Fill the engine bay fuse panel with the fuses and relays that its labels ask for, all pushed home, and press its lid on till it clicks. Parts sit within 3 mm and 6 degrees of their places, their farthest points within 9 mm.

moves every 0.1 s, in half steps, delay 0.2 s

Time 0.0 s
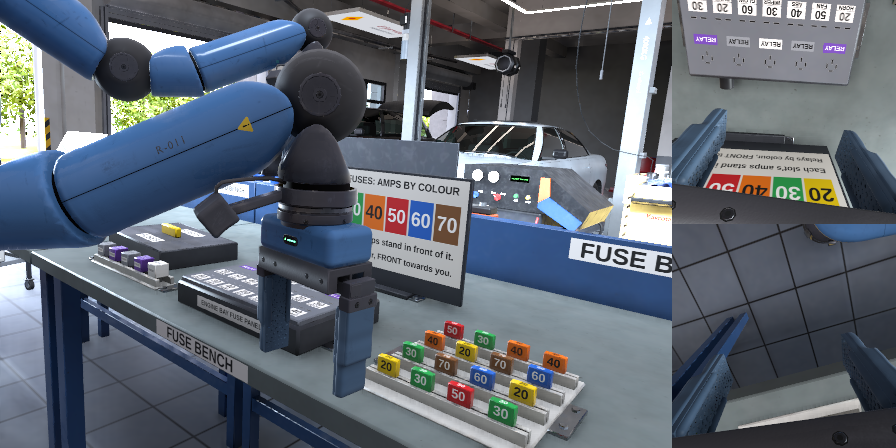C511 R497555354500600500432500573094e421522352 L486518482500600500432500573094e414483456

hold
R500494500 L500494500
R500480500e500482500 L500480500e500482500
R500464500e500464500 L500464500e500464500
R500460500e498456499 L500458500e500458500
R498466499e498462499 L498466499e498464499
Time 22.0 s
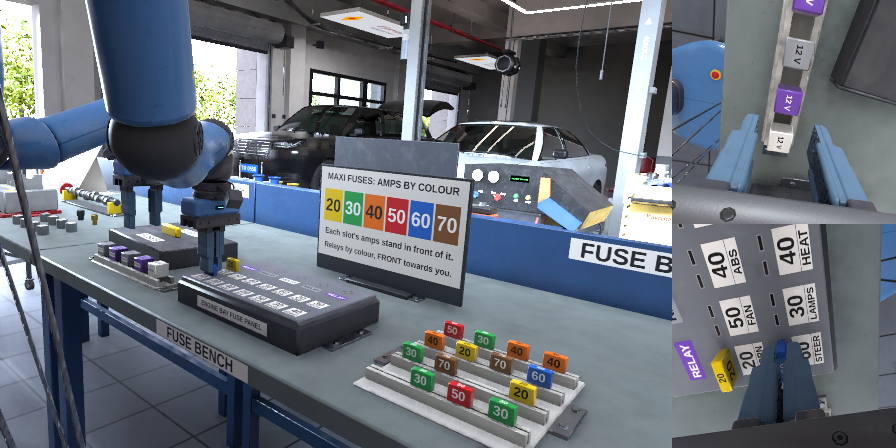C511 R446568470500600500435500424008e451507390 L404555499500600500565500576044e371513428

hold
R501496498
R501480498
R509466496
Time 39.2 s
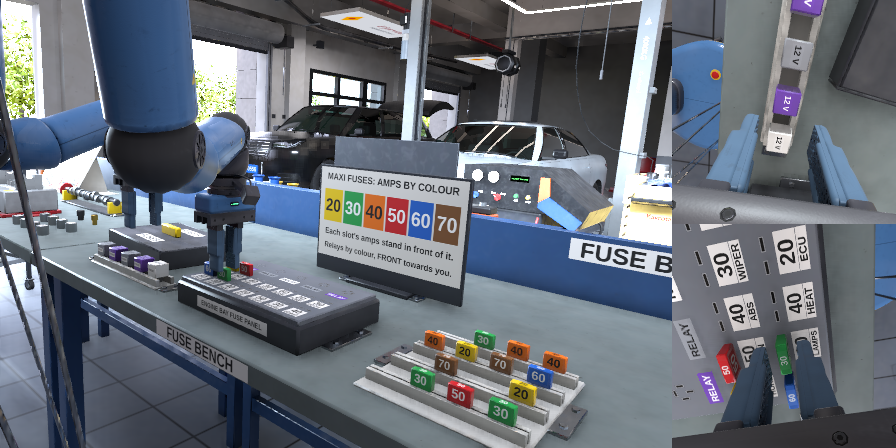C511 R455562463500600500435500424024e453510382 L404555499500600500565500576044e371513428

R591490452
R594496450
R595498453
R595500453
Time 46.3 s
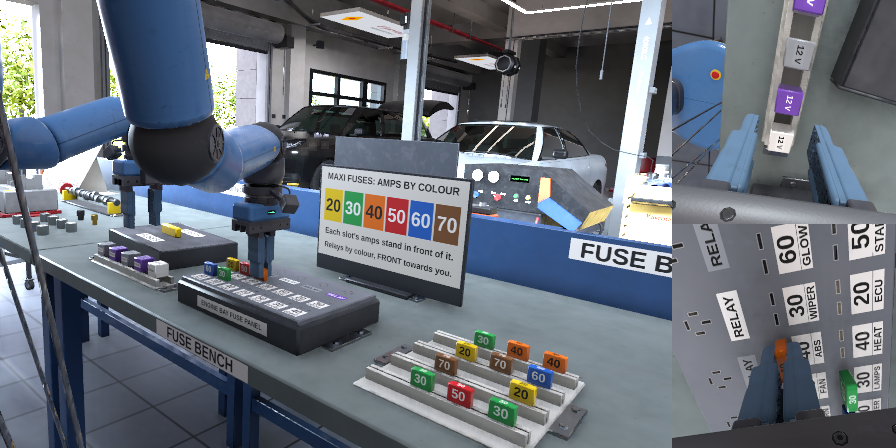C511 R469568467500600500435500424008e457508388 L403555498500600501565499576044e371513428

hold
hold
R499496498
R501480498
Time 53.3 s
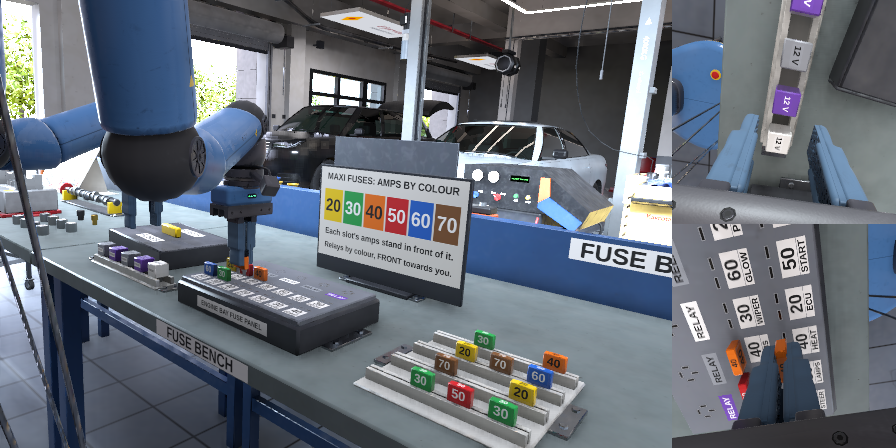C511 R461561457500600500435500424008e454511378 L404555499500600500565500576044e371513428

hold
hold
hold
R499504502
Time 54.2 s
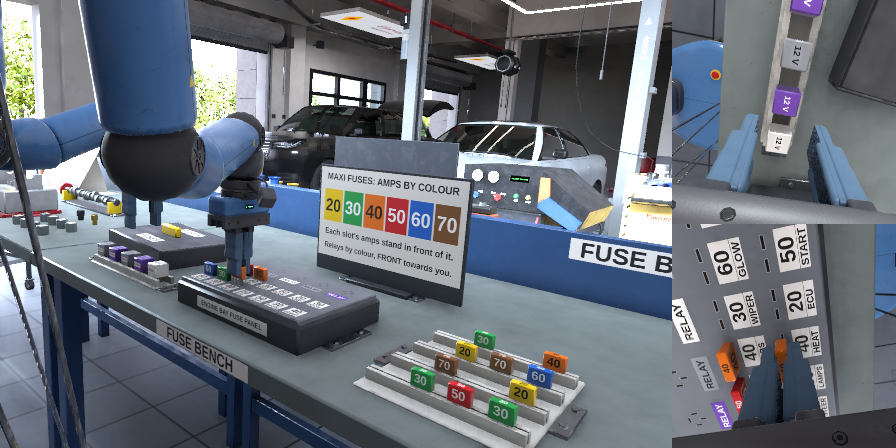C511 R461565457500600500435500424008e454511378 L404555499500600500565500576044e371513428

R500528500
R500532500
R500526500
hold
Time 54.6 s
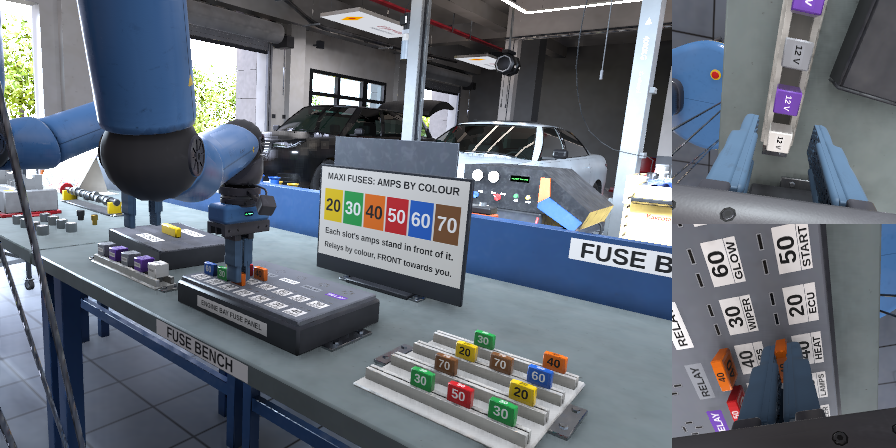C511 R461568457500600500435500424008e454511378 L404554499500600501565499576044e371513428

hold
R500512500
R500500500500500500516
R500498500
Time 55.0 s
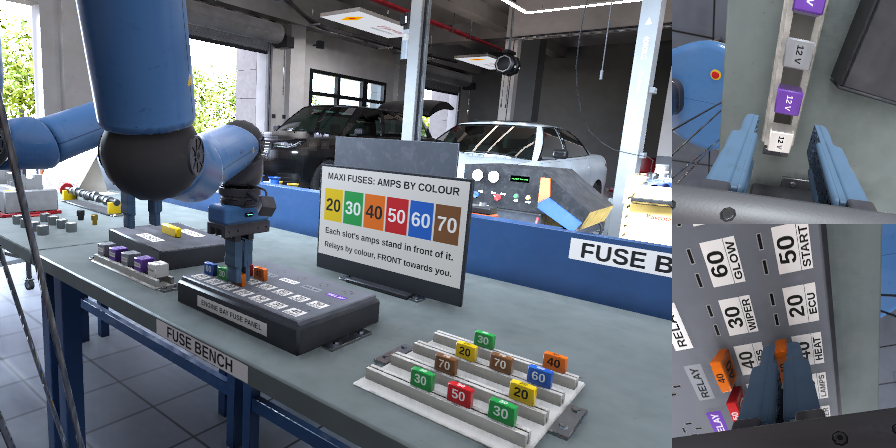C511 R461568457500600500435500424008e454511378 L404555498500600501565499576044e371513428

hold
hold
R499496498
R501480498
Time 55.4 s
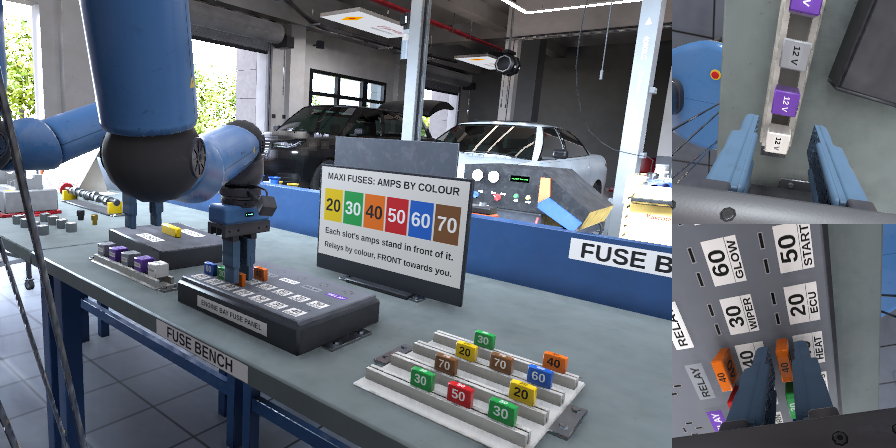C511 R461568458500600500435500424024e454511378 L404555499500600500565500576044e371513428

R508464494
R529462475
R550470451
R565480434
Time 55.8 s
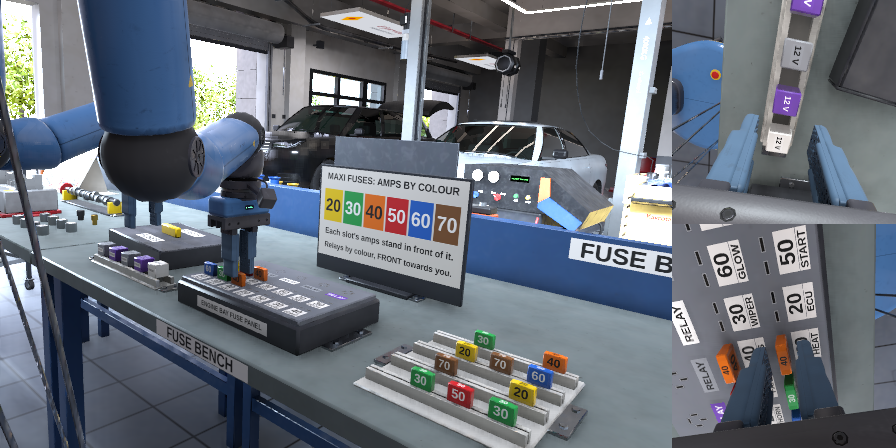C511 R462562456500600500435500424024e454511376 L404555499500600500565500576044e371513428

R573488426
R576496425
R578500425
R577500427
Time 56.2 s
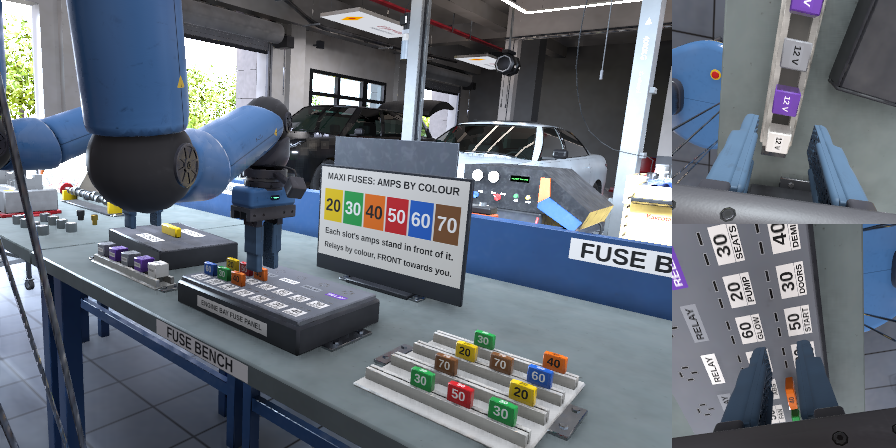C511 R477558442500600501435500424024e454513364 L404555499500600500565500576044e371513428

R577500427
R577502427
R578502425
R578500425
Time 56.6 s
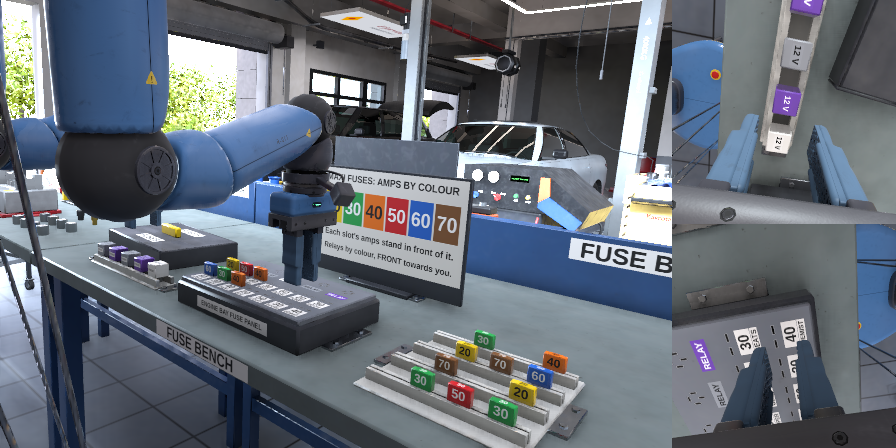C511 R494558426500600501435500424024e452513358 L404555499500600500565500576044e371513428

R578500425
R578502425
R580506426
R579512428
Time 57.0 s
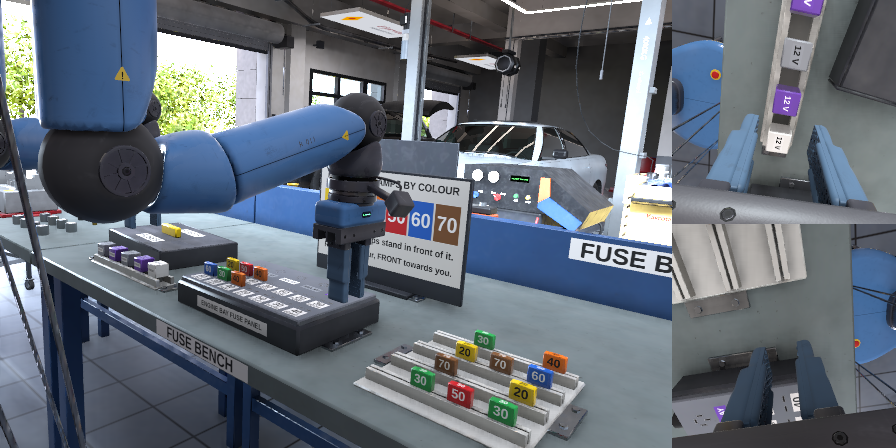C511 R510558409500600501435500424024e451513358 L404555499500600500565500576044e371513428

R574522431
R558536445
R541546463
R522540481
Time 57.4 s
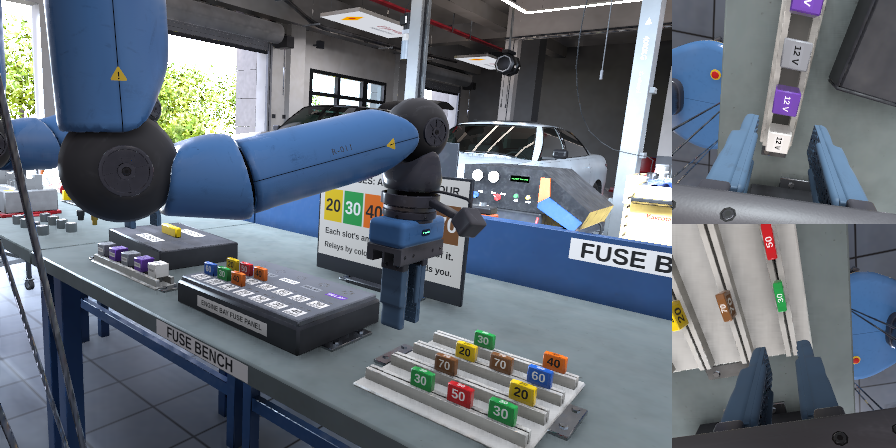C511 R526562394500600501435500424024e455513360 L404555499500600500565500576044e371513428

R506528493
R500514500
hold
hold
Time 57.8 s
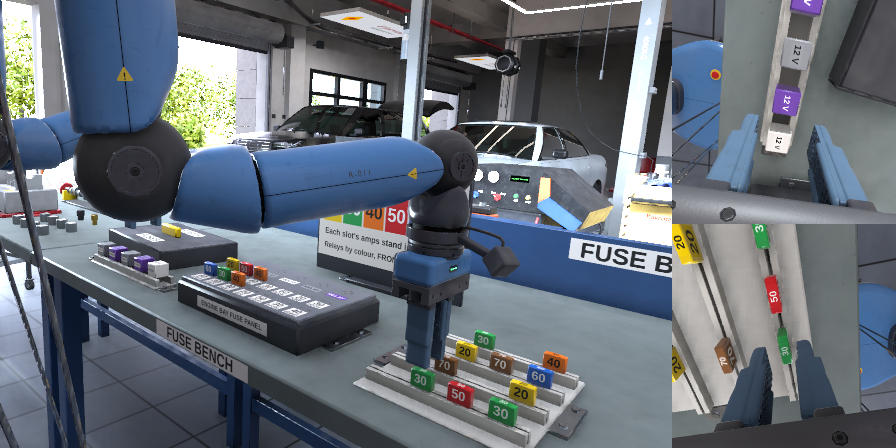C511 R530570390500600500435500424024e456513360 L404555499500600500565500576044e371513428

hold
R500514500
R500526500
R500524500
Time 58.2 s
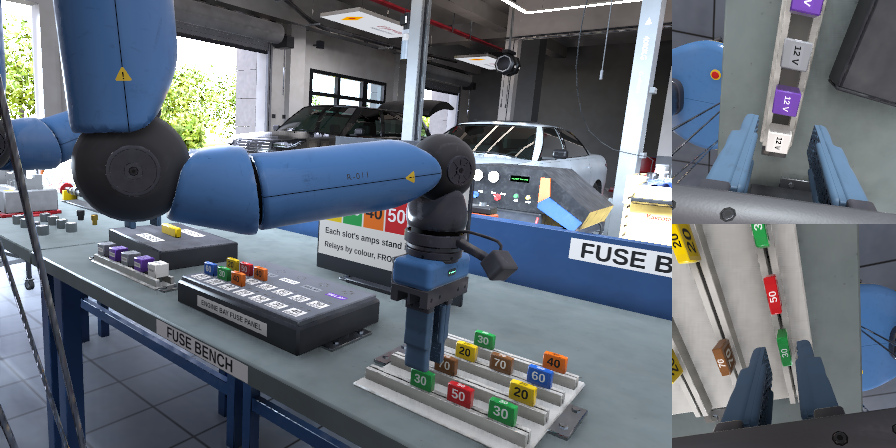C511 R530570390500600500435500424024e456513360 L404555499500600500565500576044e371513428

R500516500500500500476
R501510498
R501506498
hold
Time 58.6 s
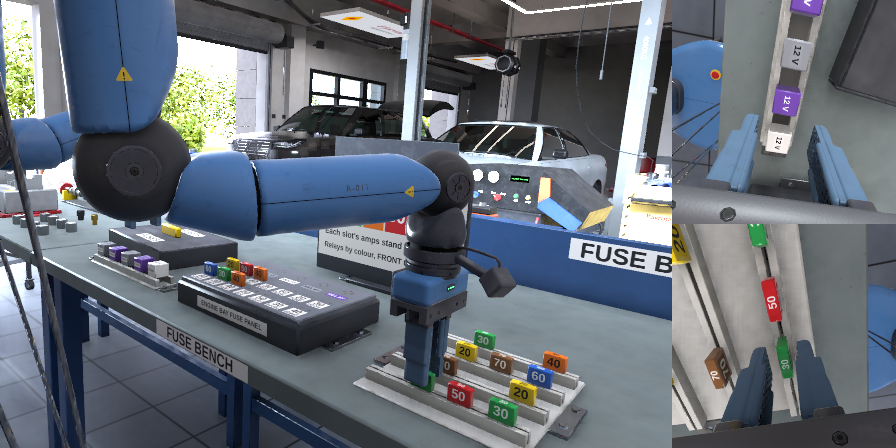C511 R530575390500600500435500424024e456513360 L404555499500600500565500576044e371513428

hold
hold
hold
hold
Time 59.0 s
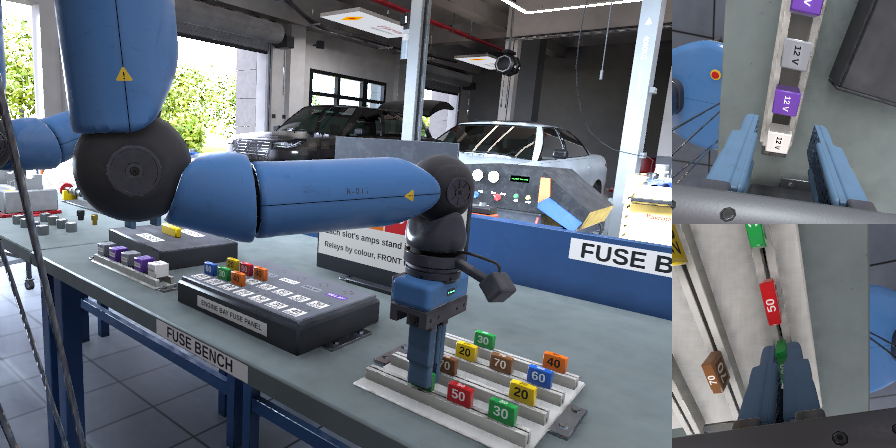C511 R530576390500600500435500424008e456513360 L404555499500600500565500576044e371513428

R500480500
R497458503
R485436519
R469426539
R453436562
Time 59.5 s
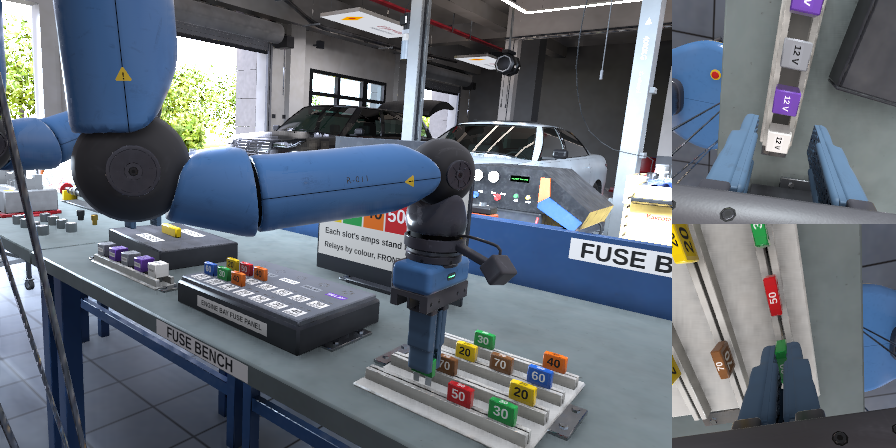C511 R529567392500600500435500424008e455513360 L404555499500600500565500576044e371513428

R440456577
R434476586
R431488589
R430494591
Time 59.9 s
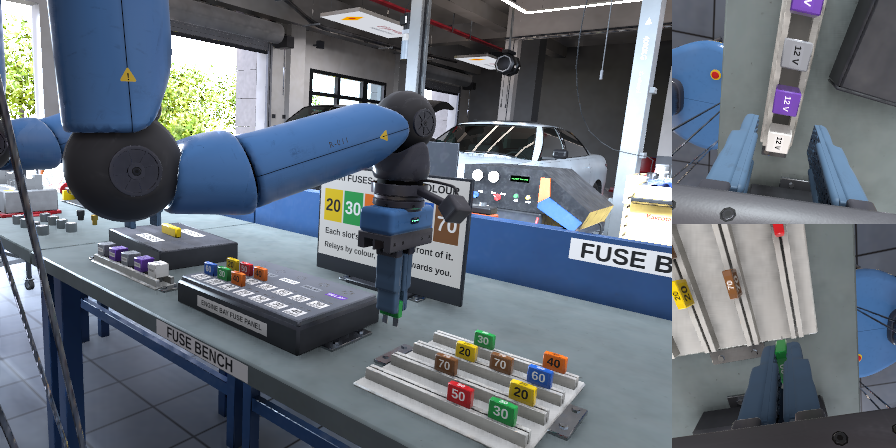C511 R517557407501600500435500424008e454513360 L404555499500600500565500576044e371513428

R430498591
R430500591
R430502591
R430500591
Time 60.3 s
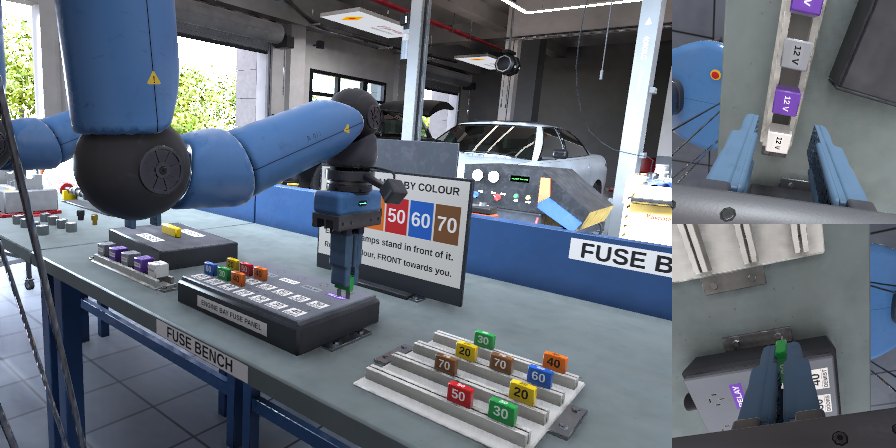C511 R502556427501600500435500424008e456513363 L404555499500600500565500576044e371513428

R430500591
R430504591
R431506589
R440514577
